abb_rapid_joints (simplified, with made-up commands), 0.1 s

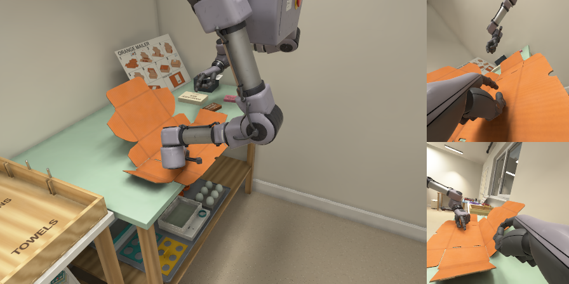R joints -12 40 94 106 -73 -62, 321 -287 864, -18 55 -82, 56 74 37, 0, tips 33 78 94, 26 110 121, 5 40 64, -11 37 59, -27 36 54. L joints -27 -4 101 65 -59 -94, 248 60 743, 20 -39 -90, -41 80 -44, 0, tips 32 -65 105, 26 -108 122, 5 -40 64, -11 -38 59, -27 -36 54. Torso joints 623. Base. Camera -287 880 1430, 37 -76 -53, -90 -44 -1
T_ROB_R: MoveAbsJ [-11.8,40.4,94.2,105.9,-73.0,-62.2], v10, fine, tool0;
T_ROB_R: g_MoveTo 0.0;
T_ROB_R: Set_thumb [32.5,78.2,93.9];
T_ROB_R: Set_index [26.4,109.6,121.0];
T_ROB_R: Set_middle [5.0,40.5,64.0];
T_ROB_R: Set_ring [-11.2,37.4,58.7];
T_ROB_R: Set_little [-26.8,35.9,54.1];
T_ROB_L: MoveAbsJ [-27.3,-3.7,100.5,64.6,-59.0,-94.2], v10, fine, tool0;
T_ROB_L: g_MoveTo 0.0;
T_ROB_L: Set_thumb [31.7,-64.5,104.6];
T_ROB_L: Set_index [26.2,-108.1,122.4];
T_ROB_L: Set_middle [5.0,-40.2,64.4];
T_ROB_L: Set_ring [-11.2,-37.5,59.0];
T_ROB_L: Set_little [-26.8,-36.2,54.4];
Set_torso [623.4];
Set_base [0.0,0.0,0.0];

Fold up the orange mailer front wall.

T_ROB_R: MoveAbsJ [-29.9,44.0,107.9,108.3,-52.1,-71.9], v800, fine, tool0;
T_ROB_R: Set_thumb [32.6,78.1,93.9];
T_ROB_R: Set_index [26.6,109.5,121.0];
T_ROB_R: Set_middle [5.0,39.8,64.1];
T_ROB_R: Set_ring [-11.0,37.5,58.6];
T_ROB_R: Set_little [-26.7,36.0,54.0];
T_ROB_L: MoveAbsJ [-22.7,-3.5,98.5,62.2,-65.2,-93.6], v200, fine, tool0;
T_ROB_L: Set_thumb [32.7,-76.4,95.9];
T_ROB_L: Set_index [26.0,-109.6,121.6];
T_ROB_L: Set_middle [5.0,-40.2,64.3];
T_ROB_L: Set_ring [-11.5,-37.5,58.9];
Set_base [-0.2,-0.2,0.0];
